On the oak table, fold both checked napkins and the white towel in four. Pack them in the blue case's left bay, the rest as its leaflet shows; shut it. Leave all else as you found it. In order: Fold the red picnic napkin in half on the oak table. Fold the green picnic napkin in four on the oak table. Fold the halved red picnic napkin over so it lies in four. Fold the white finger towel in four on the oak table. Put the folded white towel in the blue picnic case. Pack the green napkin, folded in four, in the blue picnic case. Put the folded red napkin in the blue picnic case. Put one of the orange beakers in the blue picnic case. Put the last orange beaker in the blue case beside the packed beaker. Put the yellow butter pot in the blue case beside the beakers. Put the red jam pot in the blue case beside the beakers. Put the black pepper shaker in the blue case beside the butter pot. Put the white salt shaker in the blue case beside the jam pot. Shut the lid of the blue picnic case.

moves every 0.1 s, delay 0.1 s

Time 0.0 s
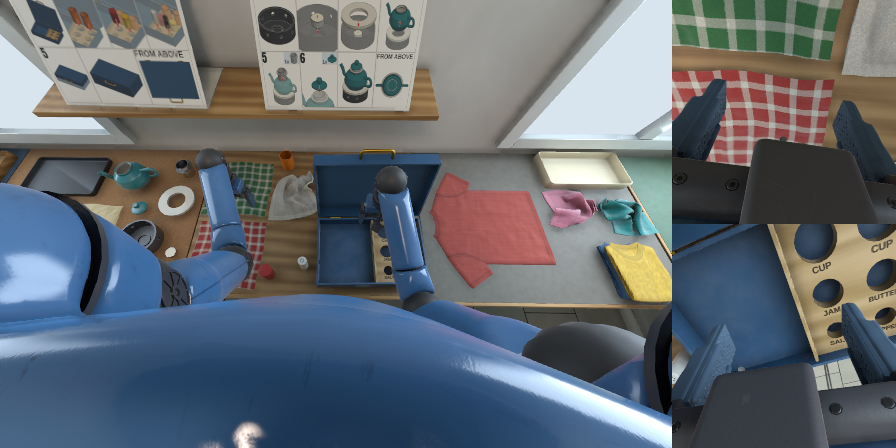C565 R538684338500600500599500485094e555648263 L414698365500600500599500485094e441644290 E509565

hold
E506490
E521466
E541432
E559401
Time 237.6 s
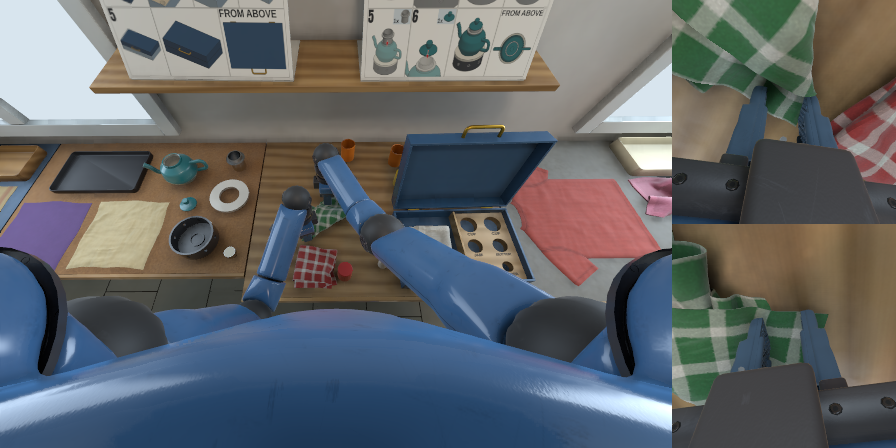C563 R497697378500600500500500600026e531625307 L478697340500600501535500406025e456651265 E500563

L499504501
hold
R500505501500500499496 L499504501500500501496
hold
R501504501500500500495 L500505500499500500495
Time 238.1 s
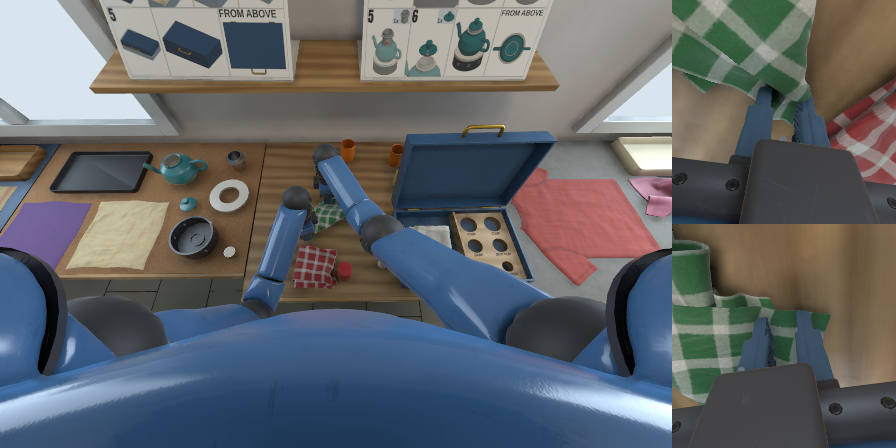C563 R497697378500600500500500600022e530624307 L478697340500600501535501406022e456651265 E500563

hold
R500505501 L499504501500500500500
R500505501
R501505501501500500496 L499505500500500500496
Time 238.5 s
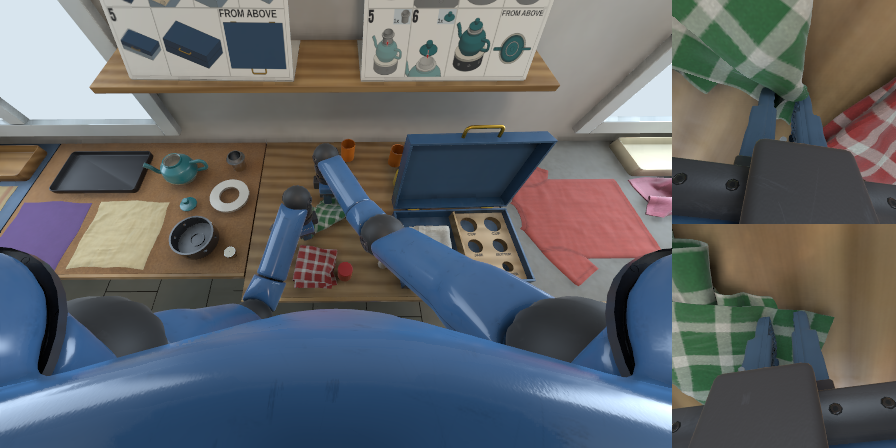C563 R497697378500600499500501600018e530624307 L478697340500600500535500406017e456651265 E500563

hold
R500505501500500499493 L499504500499500500493
R500505501500500499493 L499505501499500500493
R501505501500500500495 L500505501500500500495
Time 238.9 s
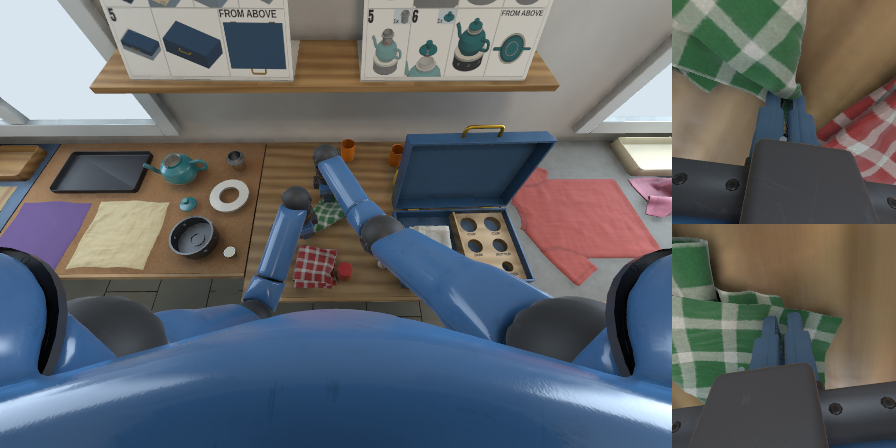C563 R497697378500600500500500600005e530624307 L478697340500600500535500406005e456651265 E500563

hold
L500504500
hold
hold
L500505500
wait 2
R501503501
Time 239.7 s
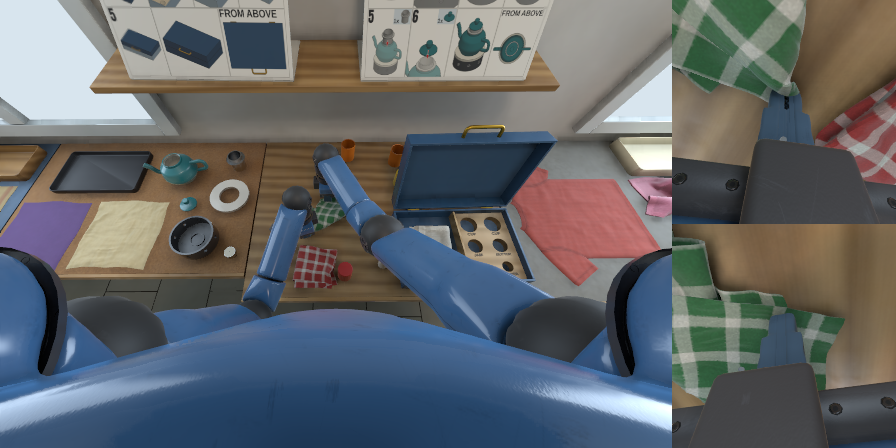C563 R497697378500600500500500600000e531625307 L478697340500600501535501406002e456651265 E500563

R501501502
R500499503
R500496503501500499511
R501496505500500499500
R502498507499500500521
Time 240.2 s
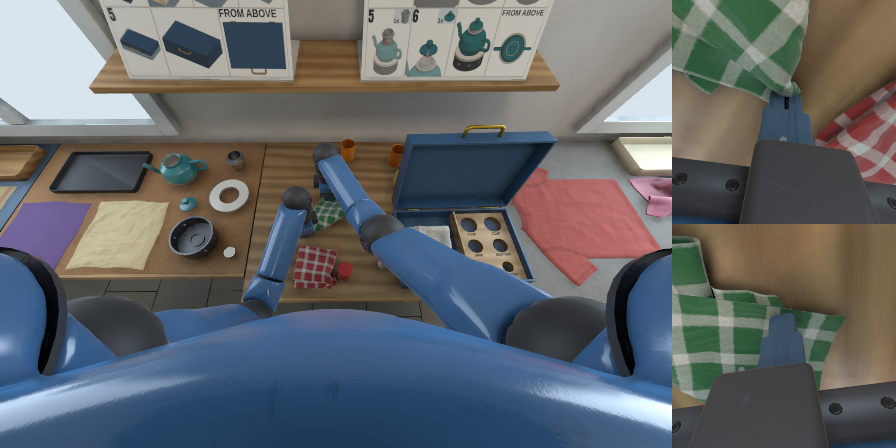C563 R497696378501600500500500600000e530624307 L478697340500600501535501406002e456651264 E500563

R502499511
R502500511499500500531
R502499510
R502500507499500500504
